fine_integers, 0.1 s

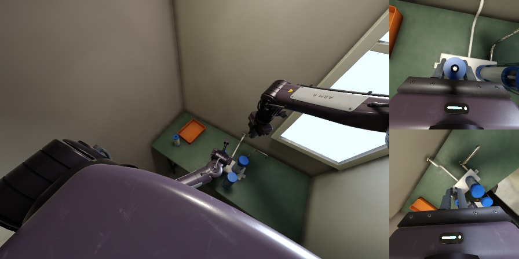R 573 -70 284, 0 0 -100, -78 -63 0, 14. L 489 23 103, 54 -3 -84, -6 -100 0, 39. Base. Camera 121 32 850, 51 26 -82, 45 -89 0
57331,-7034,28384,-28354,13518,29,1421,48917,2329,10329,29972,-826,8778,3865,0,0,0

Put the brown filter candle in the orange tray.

57329,-7078,28397,-28348,13516,27,11,48944,2277,11840,29920,-814,8779,3371,-18,12,-4
